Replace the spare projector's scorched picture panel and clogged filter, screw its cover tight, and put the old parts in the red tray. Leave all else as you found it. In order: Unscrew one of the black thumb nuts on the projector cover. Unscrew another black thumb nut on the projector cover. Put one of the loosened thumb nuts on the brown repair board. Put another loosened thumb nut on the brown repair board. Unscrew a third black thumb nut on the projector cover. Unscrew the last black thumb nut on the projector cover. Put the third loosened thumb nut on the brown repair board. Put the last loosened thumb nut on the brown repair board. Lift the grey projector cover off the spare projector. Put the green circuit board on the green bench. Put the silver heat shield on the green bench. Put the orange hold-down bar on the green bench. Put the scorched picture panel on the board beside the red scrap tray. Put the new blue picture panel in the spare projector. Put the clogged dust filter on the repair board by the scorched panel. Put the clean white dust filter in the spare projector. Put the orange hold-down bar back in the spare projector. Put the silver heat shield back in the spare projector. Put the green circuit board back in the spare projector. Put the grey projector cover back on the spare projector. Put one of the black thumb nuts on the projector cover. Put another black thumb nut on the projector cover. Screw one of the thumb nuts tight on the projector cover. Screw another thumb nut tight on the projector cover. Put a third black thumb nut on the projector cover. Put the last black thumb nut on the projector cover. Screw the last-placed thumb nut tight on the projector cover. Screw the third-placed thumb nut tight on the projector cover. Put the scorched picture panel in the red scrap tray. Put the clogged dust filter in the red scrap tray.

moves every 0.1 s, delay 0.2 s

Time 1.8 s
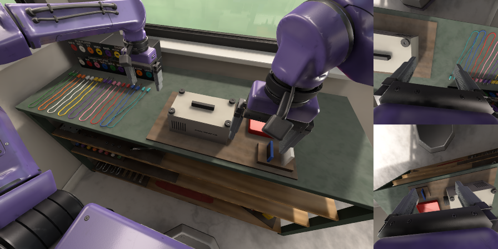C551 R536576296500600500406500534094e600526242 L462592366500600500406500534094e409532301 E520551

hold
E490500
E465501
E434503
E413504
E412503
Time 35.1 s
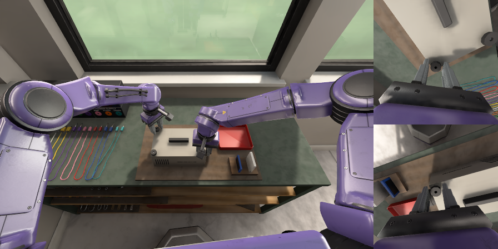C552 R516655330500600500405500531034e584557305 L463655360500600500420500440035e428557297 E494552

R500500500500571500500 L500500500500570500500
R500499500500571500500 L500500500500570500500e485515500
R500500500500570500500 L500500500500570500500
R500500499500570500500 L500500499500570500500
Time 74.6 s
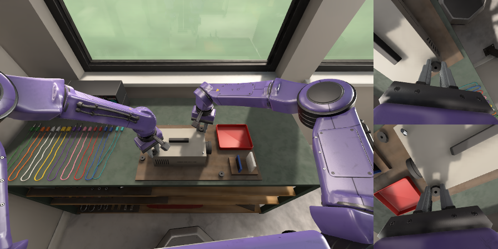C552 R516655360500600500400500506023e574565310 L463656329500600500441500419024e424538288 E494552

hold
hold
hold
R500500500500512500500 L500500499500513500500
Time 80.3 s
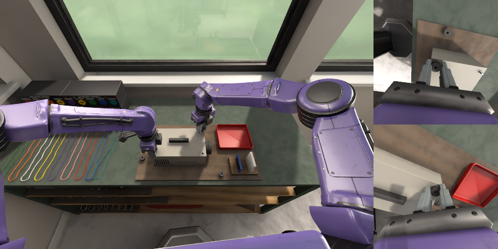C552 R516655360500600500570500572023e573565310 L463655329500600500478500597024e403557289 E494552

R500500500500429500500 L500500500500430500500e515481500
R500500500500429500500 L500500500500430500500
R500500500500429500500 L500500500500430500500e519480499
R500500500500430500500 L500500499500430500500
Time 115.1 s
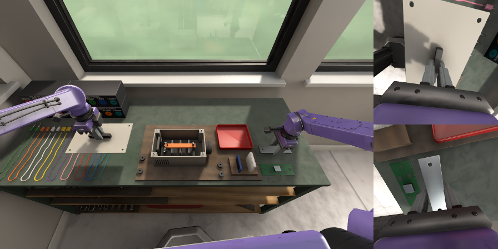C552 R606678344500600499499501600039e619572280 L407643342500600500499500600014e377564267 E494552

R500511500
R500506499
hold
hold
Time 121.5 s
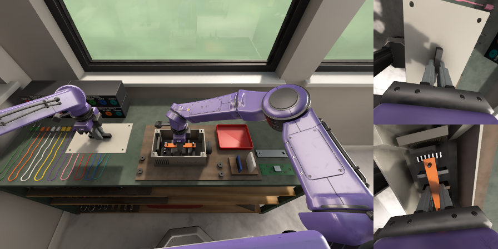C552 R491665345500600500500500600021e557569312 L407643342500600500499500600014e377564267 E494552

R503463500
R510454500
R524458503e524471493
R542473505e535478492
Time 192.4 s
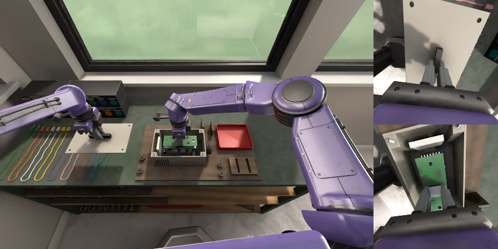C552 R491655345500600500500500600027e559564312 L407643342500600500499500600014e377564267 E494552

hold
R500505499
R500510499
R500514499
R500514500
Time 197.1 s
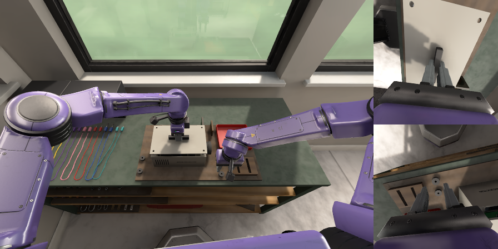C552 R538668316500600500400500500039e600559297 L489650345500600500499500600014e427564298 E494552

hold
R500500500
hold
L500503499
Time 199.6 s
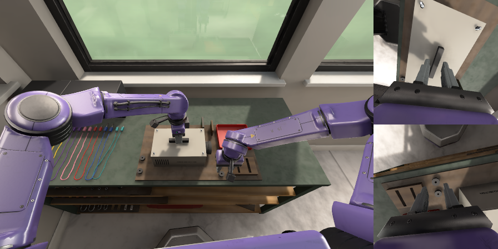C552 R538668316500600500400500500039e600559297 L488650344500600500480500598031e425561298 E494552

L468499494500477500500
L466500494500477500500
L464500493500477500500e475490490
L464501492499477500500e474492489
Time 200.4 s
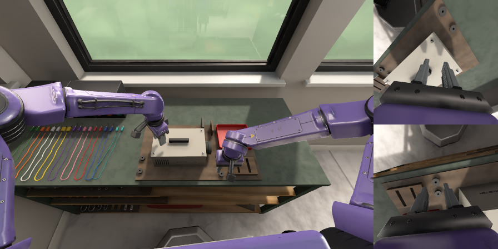C552 R538668316500600500400500500039e600559297 L466648340500600500431500573035e410553291 E494552

L468501493500477500500e482493488
L472501495500477500500e484495489
L475503496500477501500
L478507496500477501500
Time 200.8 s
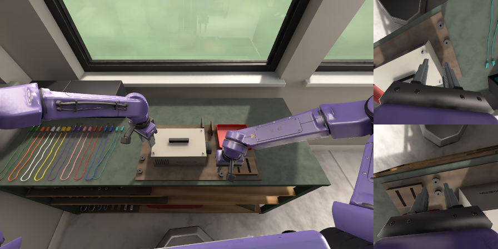C552 R538668316500600500400500500039e600559297 L455649338500600500414500551037e403550286 E494552

L478520495499476500500
L480533495499477500500
L485541497500478500500e502515508
L492542499500480500500e506518511
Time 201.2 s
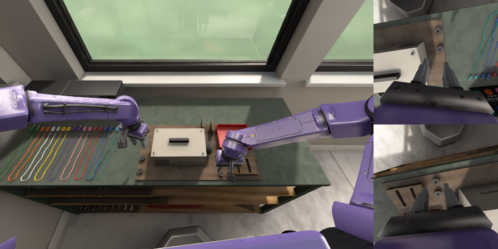C552 R538668316500600500400500500039e600559297 L447652336500600500403500525037e401550285 E494552

L498532500500485500500e507515510
L500522499500490500500e506510507
L501511500501495500500e504505504
Le502502502
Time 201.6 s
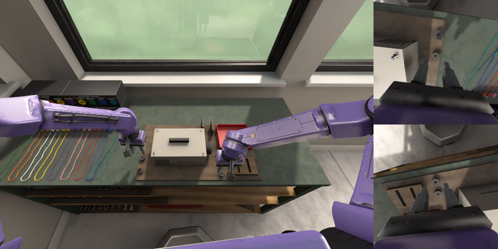C552 R538668316500600500400500500039e600559297 L444666336500600499400500503037e404555288 E494552

L500502500500499500500
hold
L500500500
hold
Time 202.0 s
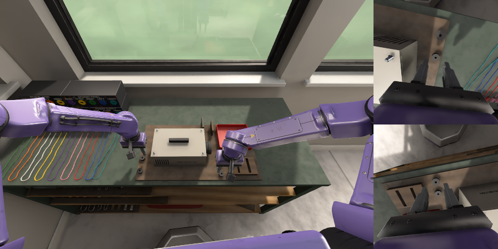C552 R538668316500600500400500500039e600559298 L444668336500600500400500500037e404556289 E494552

hold
hold
R500504500 L500504500
R500509500 L500510500
R500518500 L500518500
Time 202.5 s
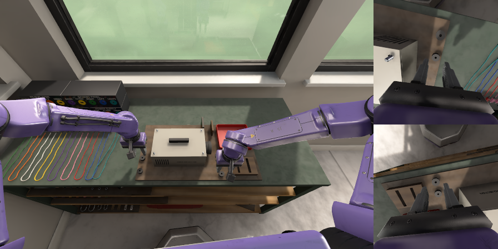C552 R538668316500600500400500500039e600559298 L444668336500600500400500499037e404556289 E494552

R501525500500500500497 L500524500
R501528500 L500527500
R501526499 L500526500e504517506
R500521499 L500522500e503516505
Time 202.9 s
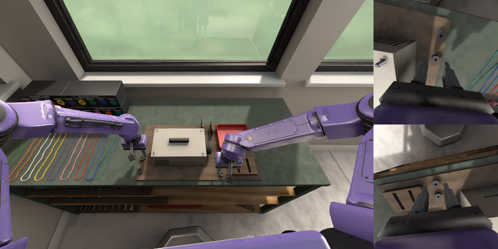C552 R538674316500600500400500500036e598563300 L444674336500600499400500499037e406560292 E494552

R500516499 L501516499e503512504
R500509500 L501509500e502506502
Le501503501
L500501500
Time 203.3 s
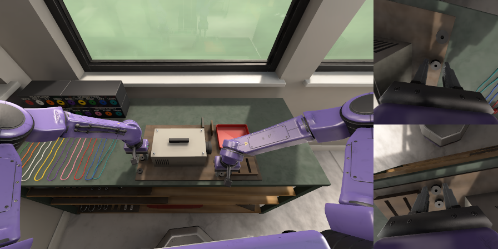C552 R538681316500600500400500500036e596567302 L444681336500600499400500499037e407565293 E494552

hold
hold
R500500500500500500482 L500500500500500500481
hold
hold
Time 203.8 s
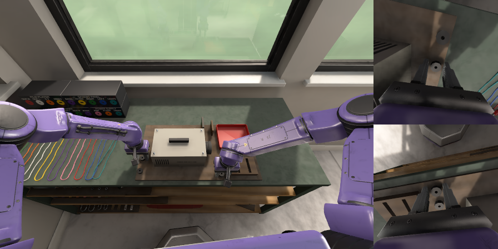C552 R538682316500600500400500500036e596567302 L444682336500600500400500499037e407565293 E494552

hold
R500497500 L500496499500500500492
R500491500500500500491 L500490500
R500480500500497500500 L500478500500496500500
R500466499500492500500 L500462500500488500500
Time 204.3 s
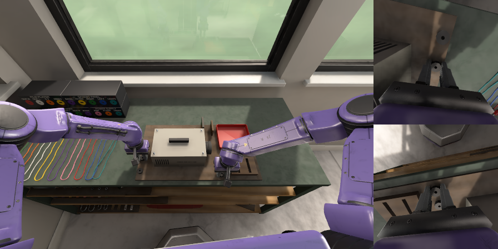C552 R538681316500600500400500500024e596567302 L444681336500600500400500500024e407564293 E494552

R500453499500488499500 L500448499500481500500e494463486
R500443499500485499500 L500439499500477500500e493459482
R496439501500485499500 L503437503500476500500e497461482
R491439505499485500500 L509439512500476500500e506467487
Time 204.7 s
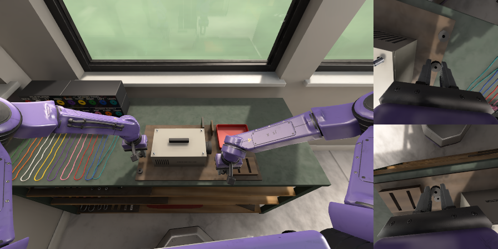C552 R538669316500600500400500490024e599557297 L444668336500600500401500485024e405553288 E494552

R480449512499485500500 L519452525499476500500e519480499
R466465522499484500500 L529470539499476500500e533496513
R456481528500484500500 L536487547499476500500e542511522
R452493530500484500500 L538497549500476500500e545519524
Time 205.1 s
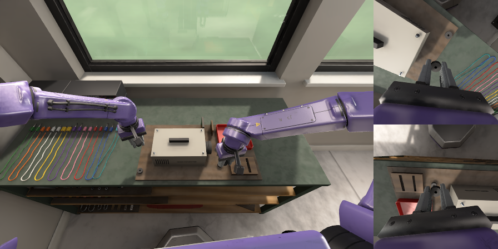C552 R534650319500600500404500473024e598548295 L448648341500600500410500457024e410544288 E494552

R458498525500485500500 L533500542501476500500
R469499518500486501500 L525499530501477500500
R481499510500489501500 L515499518501481500500
R491500504501493501500 L507499509
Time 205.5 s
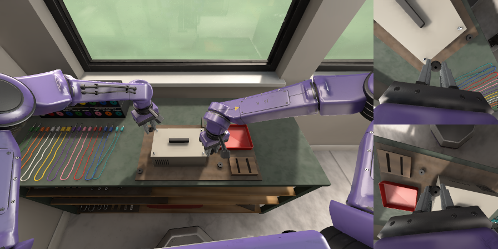C552 R520647327501600500411501455024e585548301 L460647356500600499426499433024e425550294 E494552

R496500502 L502500503501495500500
hold
hold
hold
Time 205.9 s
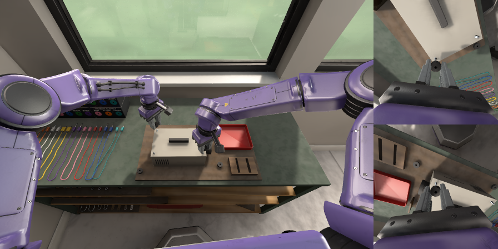C552 R516647330500600500415500448024e583549303 L463647360500600500435500424024e427551295 E494552

L500500500
hold
hold
R500505500 L500505500
R500510499 L500510500
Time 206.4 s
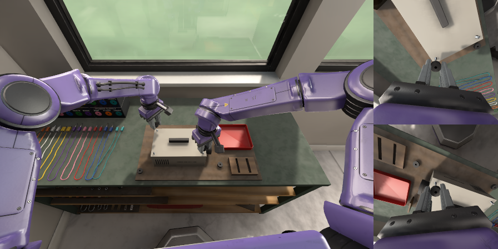C552 R516647330500600500415500448024e583549303 L463647360500600500435500424024e427551295 E494552

R501514499 L500514500
R501514500 L500515500
R500513500 L500514500
R500512500 L500512500
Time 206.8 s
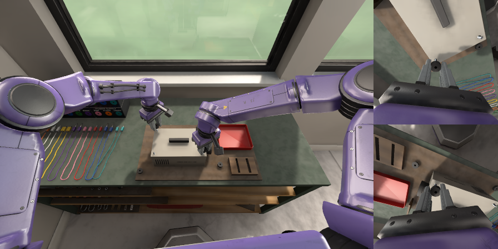C552 R516651329500600500415500448024e582551304 L463651360500600500435500424024e428554296 E494552

R500511500 L500510500
R500509500 L500509500
hold
hold
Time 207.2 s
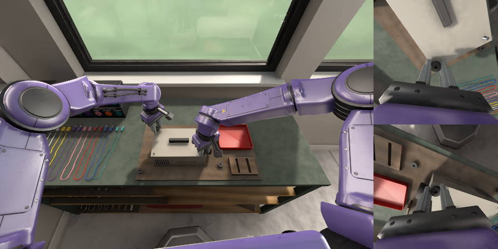C552 R516655329500600500415500448024e581553305 L463655360500600500435500424024e429556297 E494552

hold
R500502500500523500500 L500502500500522500500e492506501
R500502500499546500500 L500501500500545500500
R500501500499563500500 L500501500500562500500
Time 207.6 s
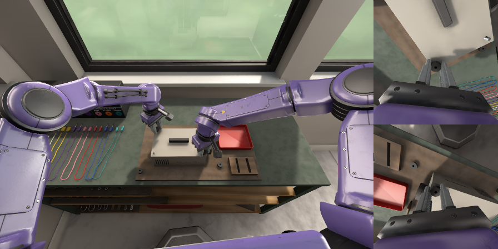C552 R516655330500600500412500453024e581553305 L463655360500600500431500427024e428557297 E494552

R500501500500568500500 L500501500500567500500e483515501
R500501500500570500500 L500501500500568500500
R500501500500571500500 L500501500500568500500
R500501500500571500500 L500501500500569500500e487516501
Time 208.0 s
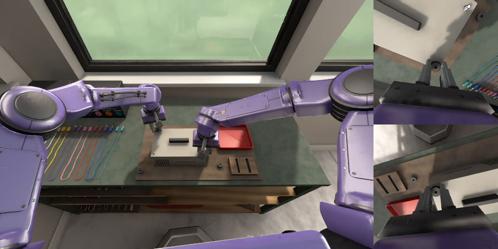C552 R516655330500600500404500527024e582554305 L463655360500600500400500493024e423561297 E494552

R500501500500570500500 L500501500500569500500
R500501500500570500500 L500501500500569500500
R500501500500570501500 L500501500500568500500e490515500
R501501500500570501500 L500501500500568500500
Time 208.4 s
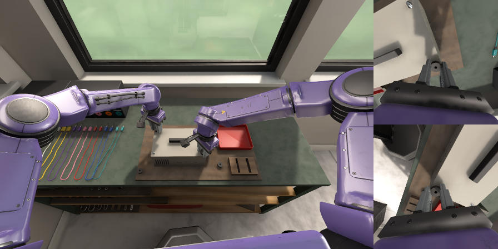C552 R516655330500600500455500589024e583555306 L463655360500600500427500568024e419565297 E494552

R500501500500570500500 L500500500500568500500e489518499
R501501500500570500500 L500500500500569501500
R501501500500570500500 L500500500500569500500
R500501500500570500500 L500500500500569500500
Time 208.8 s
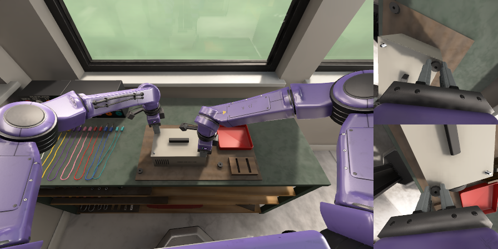C552 R516655330500600500536500593024e584557305 L463655360500600500498500600024e415571297 E494552

R500501500500570500500 L500500500500568500500e495514500
R500501500500570500500 L500500500500568500500
R500501500500570500500 L500500500500568500500e494515499
R500501499500570500500 L500500500500568500500
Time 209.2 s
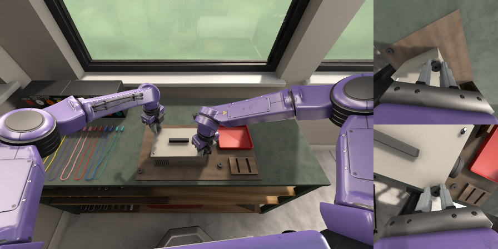C552 R516655330500600500593500536024e585559306 L463655360500600500572500570024e413575297 E494552

R500501499500570500500 L500500500500568500500
R500501499500570500500 L500500500500566500500e497512498
R500501499500570500500 L500500500500561500500
R500501499500569501500 L500500500500544500500
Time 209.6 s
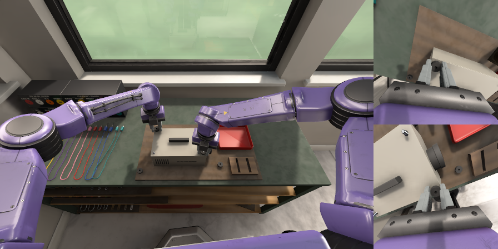C552 R516655330500600500590500456024e586561306 L463655360500600500600500496024e412579296 E494552

R500501500500569501500 L500500500500525500500
R500501500500568501500
R500501500500564500500 L500500500500504500500
R500501500500546500500
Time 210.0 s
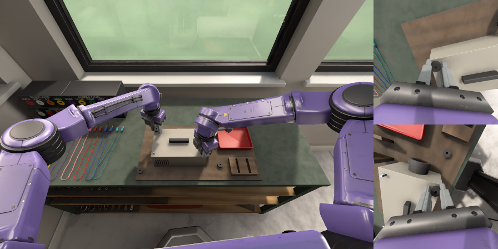C552 R516656330500600500529500404024e588564306 L463655360500600500591500458024e412581296 E494552

R500501500500526500510 L500500500500501500510
hold
hold
hold
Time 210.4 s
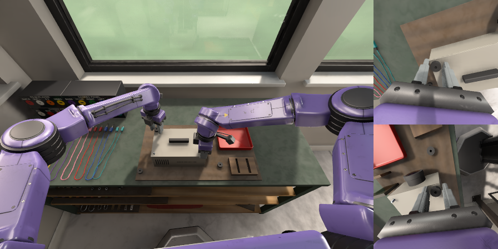C552 R516656330500600500487500401034e588566306 L463655360500600500590500457034e412581296 E494552

R500499500500496500500 L500500500500496500500
R500499500500477500500 L500500500500476500500e500500500
R500500500500455500500 L500500500500454500500
R500500500500438500500 L500500500500438500500
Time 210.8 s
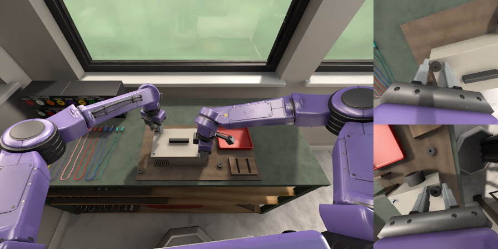C552 R516656330500600500494500400034e588566306 L463655360500600500593500464034e412581296 E494552

R499500499500432500500 L500500500500432500500e503487502
R500499499500430500500 L500500500500430500500
R500500499500430500500 L500500499500430500500e503490501
R500500500500429500500 L500499500500430500500
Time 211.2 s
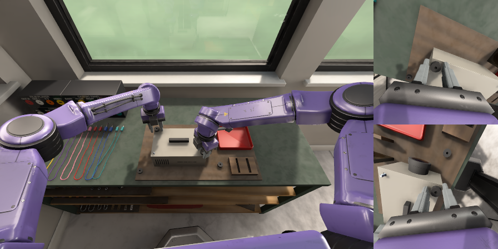C552 R516655329500600500565500424034e587563306 L463655360500600500592500538034e413577296 E494552

R500500500500430500500 L500500500500430500500
R500500500500430500500 L500500500500429500500e506486501
R500499500500430500500 L500500500500429500500
R500500500500429500500 L500499500500430500500e507487501
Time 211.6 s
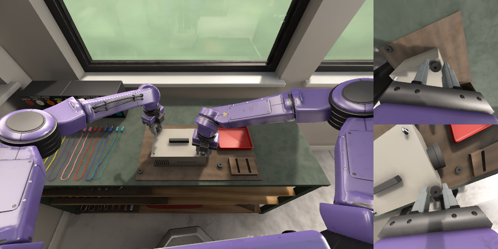C552 R516656330500600500600500497034e586561306 L463656360500600500533500594034e415573297 E494552

R500499500500429500500 L500499500500430500500
R500500500500430500500 L500500500500430500500e509487501
R500500500500430500500 L500500500500430500500
R500500500500430500500 L500499500500430500500e509487500
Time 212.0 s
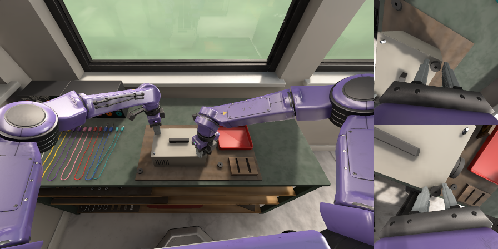C552 R516655330500600500569500573034e585558306 L463655360500600500452500588034e417568297 E494552

R500500500500429500500 L500499500500430500500
R500500500500430500500 L500500499500430500500
R500500500500430500500 L500500499500429500500e513486500
R500500500500430500500 L500500500500429500500
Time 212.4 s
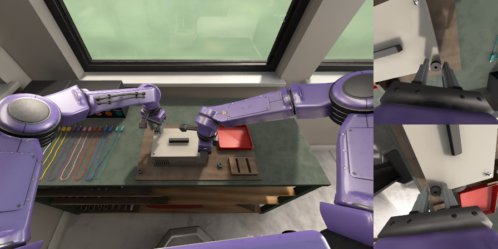C552 R516655330500600500492500600034e583557306 L463655360500600500403500524034e421563297 E494552

R500500500500429500500 L500499500500430500500
R500500500500429500500 L500500500500430500500e515488499
R500499500500430500500 L500500500500430500500
R500499499500430500500 L500500500500430500500
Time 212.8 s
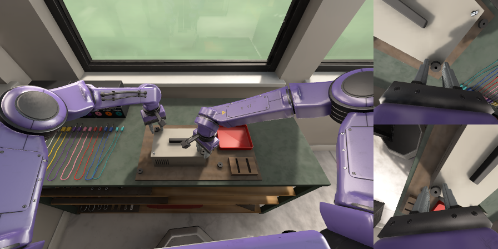C552 R516656330500600500421500561034e582555305 L463655360500600500418499443034e427558297 E494552

R500500499500430500500 L500499500500430500500
R500500500500430500500 L500499500500430500500e517490498
R500500500500433500500 L500500500501434500500
R500500500500453500500 L500500500501453500500
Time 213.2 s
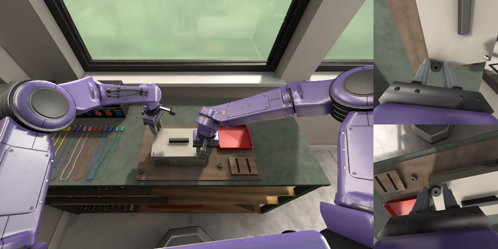C552 R516655329500600500402500482034e582554305 L463655360500600499487499401034e433554297 E494552

R500500500500475500500
L500499500500492500500
hold
hold
